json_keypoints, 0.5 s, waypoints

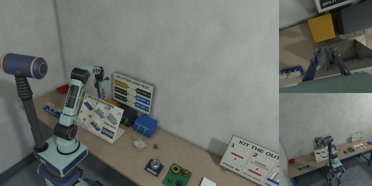R 560 174 1028, 9 1 -100, -2 -100 -1, 33. Base. Camera -498 -798 1977, 74 41 -53, 52 -85 8
{"arm": {"points": [549.0, 173.6, 1147.9, 560.7, 200.7, 1028.7, 559.6, 148.1, 1028.2]}, "base": [0.0, 0.0, 0.000]}

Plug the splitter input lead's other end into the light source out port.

{"arm": {"points": [472.0, 175.2, 1247.1, 529.7, 214.9, 1141.8, 528.3, 135.1, 1141.2]}, "base": [0.0, 0.1, 0.000]}
